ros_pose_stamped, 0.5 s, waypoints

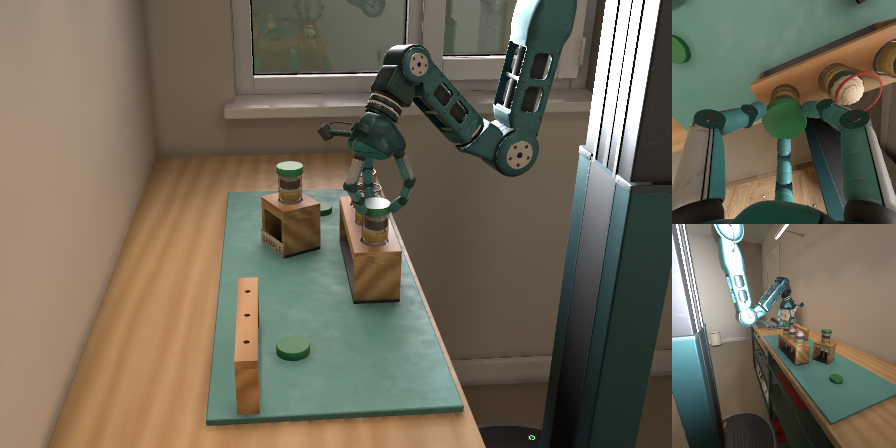R 387 87 190, 0 -1 -100, -80 -60 1, 48, tips 0 -32 152, 28 16 152, -29 16 152. Base. Camera 599 1333 703, -10 -91 -40, -99 11 0
pose: {position: {x: 0.3874, y: 0.0866, z: 0.1898}, orientation: {x: 0.894, y: -0.447, z: 0.000, w: 0.005}}
gripper: {position: 0.0484}
thumb: {thumb_x: 0.0000, thumb_y: -0.0318, thumb_z: 0.1516}
index: {index_x: 0.0283, index_y: 0.0164, index_z: 0.1518}
middle: {middle_x: -0.0286, middle_y: 0.0165, middle_z: 0.1518}
base: {forward: 0.0000, left: 0.0000, turn_left: 0.000}

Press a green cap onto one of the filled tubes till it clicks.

pose: {position: {x: 0.3871, y: 0.0894, z: 0.1873}, orientation: {x: 0.894, y: -0.447, z: -0.001, w: 0.005}}
gripper: {position: 0.0356}
thumb: {thumb_x: 0.0000, thumb_y: -0.0329, thumb_z: 0.1516}
index: {index_x: 0.0284, index_y: 0.0164, index_z: 0.1527}
middle: {middle_x: -0.0296, middle_y: 0.0165, middle_z: 0.1519}
base: {forward: 0.0000, left: 0.0000, turn_left: -0.001}
